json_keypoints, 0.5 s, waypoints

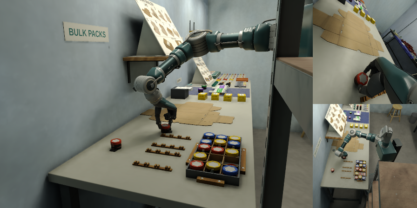R 503 -242 36, -1 -1 -100, -73 -68 1, 24, tips 15 19 124, 14 72 126, 7 44 74, -10 40 66, -21 39 60. Base. Camera 427 739 367, 11 -97 -23, -99 -11 -3
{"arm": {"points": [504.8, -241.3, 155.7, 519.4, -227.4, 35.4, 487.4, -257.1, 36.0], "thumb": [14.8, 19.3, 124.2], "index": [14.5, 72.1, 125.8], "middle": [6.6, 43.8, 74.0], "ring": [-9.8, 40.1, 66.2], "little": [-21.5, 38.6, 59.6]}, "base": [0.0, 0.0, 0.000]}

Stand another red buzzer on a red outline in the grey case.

{"arm": {"points": [504.7, -240.3, 167.0, 513.3, -231.9, 46.8, 493.3, -250.5, 47.2], "thumb": [16.1, 31.7, 122.2], "index": [16.4, 59.7, 122.8], "middle": [6.6, 43.9, 70.0], "ring": [-9.7, 40.1, 62.2], "little": [-20.5, 40.2, 55.5]}, "base": [0.1, 0.0, 0.000]}
